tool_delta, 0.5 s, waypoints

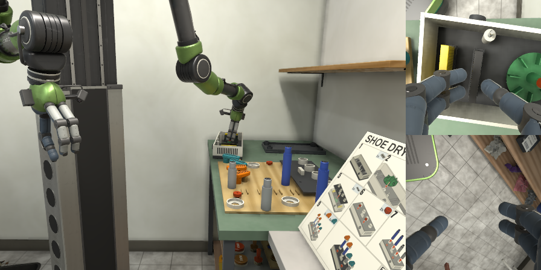R -292 157 569, 29 93 -23, 72 -37 -59, 60, tips 0 -39 145, 12 38 146, -12 38 146. L 142 301 1381, -21 98 -2, 9 4 99, 17, tips 0 18 145, 12 -16 147, -12 -16 147. Base. Camera 396, 0 21 98, 100 -1 0

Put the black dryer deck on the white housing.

R500500500500500500501t500500500i500500500m500500500 L459469470499495430501t500501500i500500500m500500500 B500500500
